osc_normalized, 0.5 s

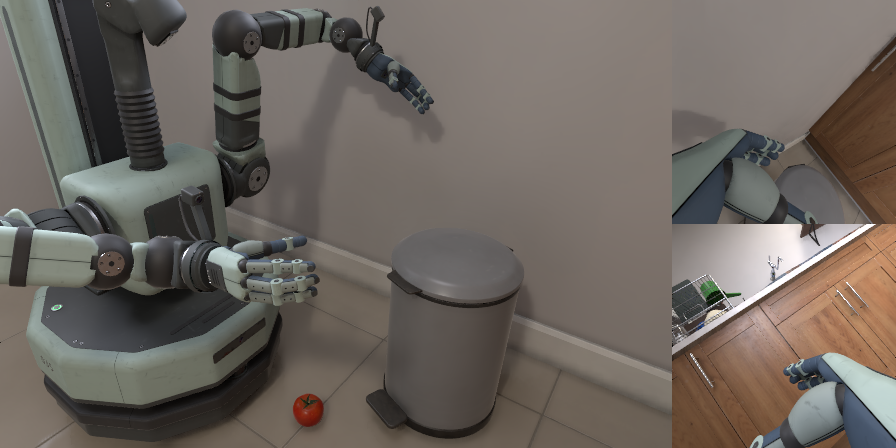R 530 -115 558, 68 72 10, 70 -69 18, 81, tips 13 -10 103, 18 89 104, 3 90 105, -11 90 102. L 391 396 636, 74 -56 -38, -39 -81 43, 81, tips 13 10 103, 18 -89 104, 3 -89 105, -11 -90 102. Camera 833 -461 841, -52 71 -47, 81 59 0

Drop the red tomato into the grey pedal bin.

[-0.202, 0.132, -0.534, -0.269, 0.060, 0.306, -1.00, 0.000, 0.000, 0.000, 0.000, 0.000, 0.000, 0.000, 0.000, 0.000, 0.000, 0.000, 0.000, 0.000, 0.000, 0.000, 0.000, 0.000, 0.000, -1.00, 0.000, 0.000, 0.000, 0.000, 0.000, 0.000, 0.000, 0.000, 0.000, 0.000, 0.000, 0.000]
